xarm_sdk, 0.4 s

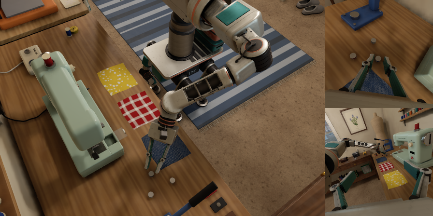R 466 -46 268, 17 98 -12, 98 -18 -10, 144. L 659 670 45, 57 40 -72, 57 -82 0, 32. Camera 838 980 1014, -31 -45 -84, -84 55 2
right.set_servo_cartesian([466.2, -45.8, 268.1, -140.7, -81.3, 40.4])
right.set_gripper_position(849)
left.set_servo_cartesian([659.2, 669.9, 45.3, -179.9, -44.2, 34.4])
left.set_gripper_position(188)

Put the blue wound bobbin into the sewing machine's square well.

right.set_servo_cartesian([466.1, -45.7, 268.4, -140.7, -81.4, 40.5])
right.set_gripper_position(850)
left.set_servo_cartesian([673.5, 678.9, 28.4, -180.0, -44.3, 34.4])
